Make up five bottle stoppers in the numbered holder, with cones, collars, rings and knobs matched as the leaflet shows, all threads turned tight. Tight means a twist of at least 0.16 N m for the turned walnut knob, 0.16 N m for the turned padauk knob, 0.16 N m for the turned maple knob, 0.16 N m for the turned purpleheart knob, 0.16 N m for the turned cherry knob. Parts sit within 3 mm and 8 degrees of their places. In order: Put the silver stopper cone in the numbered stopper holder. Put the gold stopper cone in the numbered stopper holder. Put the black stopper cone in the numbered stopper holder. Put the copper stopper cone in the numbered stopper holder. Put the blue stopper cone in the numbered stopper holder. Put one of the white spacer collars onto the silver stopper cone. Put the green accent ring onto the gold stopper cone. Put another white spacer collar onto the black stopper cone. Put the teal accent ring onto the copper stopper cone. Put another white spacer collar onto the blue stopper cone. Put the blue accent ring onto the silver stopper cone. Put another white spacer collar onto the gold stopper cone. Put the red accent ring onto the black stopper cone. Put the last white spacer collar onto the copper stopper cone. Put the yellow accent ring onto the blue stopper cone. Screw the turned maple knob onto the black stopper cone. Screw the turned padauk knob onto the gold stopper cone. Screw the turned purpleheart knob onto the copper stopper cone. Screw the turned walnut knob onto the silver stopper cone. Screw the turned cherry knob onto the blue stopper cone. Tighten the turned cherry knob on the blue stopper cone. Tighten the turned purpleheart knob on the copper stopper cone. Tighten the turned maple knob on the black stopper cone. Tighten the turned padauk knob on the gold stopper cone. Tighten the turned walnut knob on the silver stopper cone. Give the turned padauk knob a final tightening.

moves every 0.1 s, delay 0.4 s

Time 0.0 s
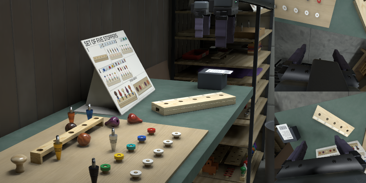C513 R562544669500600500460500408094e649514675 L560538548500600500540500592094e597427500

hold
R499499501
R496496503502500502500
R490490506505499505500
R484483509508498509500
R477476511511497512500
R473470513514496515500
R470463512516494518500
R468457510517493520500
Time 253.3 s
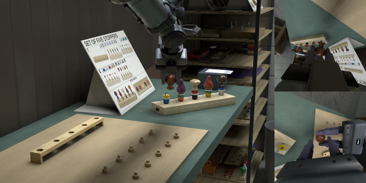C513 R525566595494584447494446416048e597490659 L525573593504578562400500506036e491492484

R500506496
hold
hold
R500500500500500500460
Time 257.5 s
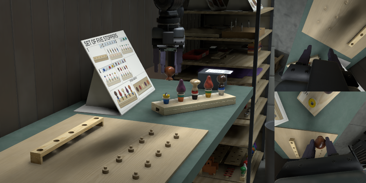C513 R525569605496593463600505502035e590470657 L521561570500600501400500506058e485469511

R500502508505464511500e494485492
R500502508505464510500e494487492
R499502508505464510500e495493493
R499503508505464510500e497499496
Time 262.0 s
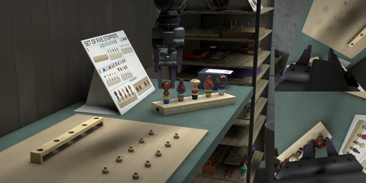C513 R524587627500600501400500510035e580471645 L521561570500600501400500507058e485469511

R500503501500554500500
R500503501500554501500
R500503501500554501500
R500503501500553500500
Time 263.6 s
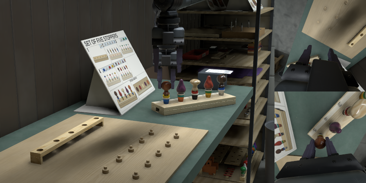C513 R524587627500600500598500479035e589493649 L521561570500600501400500507058e485469511

R500503500500553500500e501501500
R500503500500554500500e500503499
R500503500500554500500e500501500
R500503500500554500500
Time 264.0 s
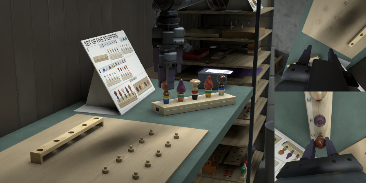C513 R524587627500600500543500409035e589493649 L521561570500600501400500507058e485469511

R500503500500554500500e503509499
R500503500500554501500
R500503500500550501500
R500503500500531500500
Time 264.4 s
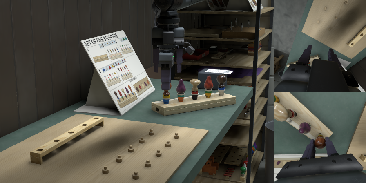C513 R524587627500600500473500404035e589493649 L521561570500600501400500507058e485469511

R500503500500511500500
hold
hold
R500502500
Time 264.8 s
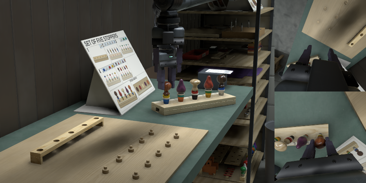C513 R524587627500600500412500452035e590497649 L521561570500600501400500507058e485469511

R500501500500500500513
hold
hold
hold
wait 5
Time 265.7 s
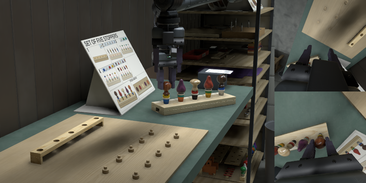C513 R524587627500600500408500460035e590498648 L521561570500600501400500507058e485469511

hold
R500496500500494500500
R500492500500488500500
R500487501500482501500e499486507
R500484501500476501500e497478508
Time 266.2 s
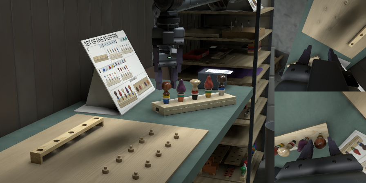C513 R524587627500600500408500460048e590498648 L521561570500600501400500507058e485469511

R500482501500472500500e495476506
R500481499500471500500e494474505
R500482499500473500500e495474504
R500485500500477499500e494473501
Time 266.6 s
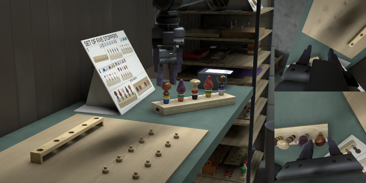C513 R524583627499600500419500441048e590495650 L521561570500600501400500507058e485469511

R500489500500482500500e496481501
R500492500500488500500e499490501
Re499495500
R500499500500499500500
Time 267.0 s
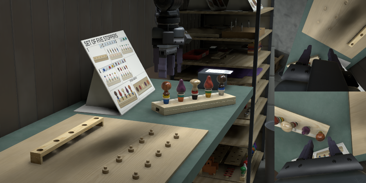C513 R524575627500600500451500413048e588483653 L521561570500600501400500507058e485469511

hold
hold
hold
hold
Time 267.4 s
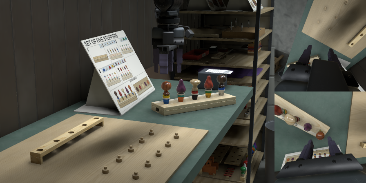C513 R524572627500600500464500407048e587477653 L521561570500600500400500507058e485469511

B500497503
B498489512
B496477526
B495464539
B494454550
B493447558
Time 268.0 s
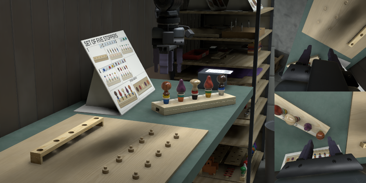C513 R524572627500600500464500407048e587477653 L521561570500600500400500506058e485469511

B492442564
B492439568
B492438569
B492440566
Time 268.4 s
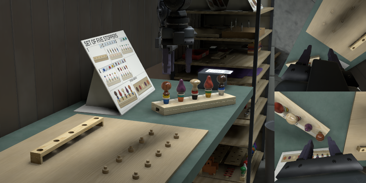C513 R526572626500600500475500403048e586477659 L530561569500600501400500495058e501469506

B493445561
B494452553
B495461544
B496472532
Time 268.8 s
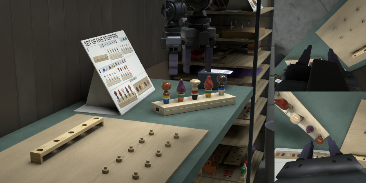C513 R531572625500600500495500400048e582477669 L546561569500600501403500475058e530469502

B497484519
hold
hold
hold
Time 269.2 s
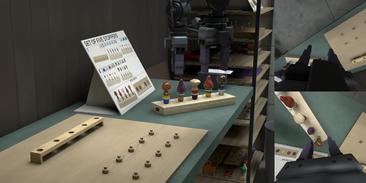C513 R534572625500600500512500401048e578477676 L558561573500600501409500459058e554469503

hold
hold
hold
R499500500500493500500 L500490500e500488500
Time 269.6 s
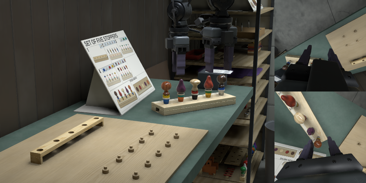C513 R534572624500600500516500401048e576477678 L560561573500600500410500456058e559469504

R499500500500484500500e498489497 L500481501500499500500e499477501
R498500500500474500500e497483495 L496480505502494501500e500475501
R498500501500466500497 L495485508504487502485e502480499
R498501501500458500500 L495492509506480504500e503491495
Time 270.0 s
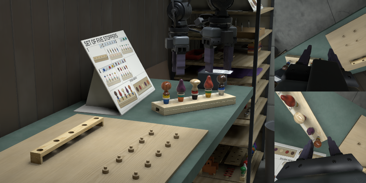C513 R534572624500600500516500401048e576477678 L560561573500600500410500456058e558469504

R497501501500451500500 L495500509508474504500e504504489
R497501501500448500500 L494505510510472503500e505511487
R497501501500448500500e498484491 L493508510511472503500e505512489
R497502501500447500500 L493510511511473502500
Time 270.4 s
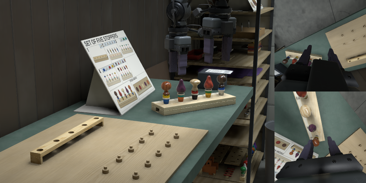C513 R534572624500600500551500414048e576472676 L559553575498600504415500447058e559459504

R496501501500447500500 L492511511512473501500
R497502502500447500500e499492494 L493512511513473501500
R497501501500448500500e500500496 L493511511513474500500
R496502501500447500500e499501499 L493511512514474499500
